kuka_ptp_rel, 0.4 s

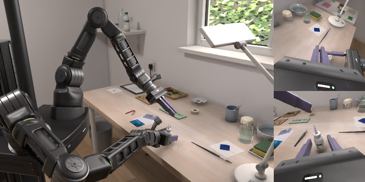R joints 39 105 63 101 48 -20 16, 544 210 34, 37 84 -39, 91 -41 0, 57. L joints -15 20 -42 131 113 33 27, 556 263 134, 73 -28 -63, -36 -93 0, 7. Torso joints 513. Camera 653 -858 636, -22 92 -33, 97 23 -3

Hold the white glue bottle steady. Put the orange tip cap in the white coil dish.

R: PTP_REL {A1 0.52, A2 -0.43, A3 -0.07, A4 0.68, A5 0.13, A6 -0.05, A7 0.03}
R: GRIP(58.1)
L: PTP_REL {A1 4.64, A2 3.91, A3 -3.01, A4 -8.28, A5 1.33, A6 -0.53, A7 7.89}
L: GRIP(7.4)
SET_torso({t1 -0.8})
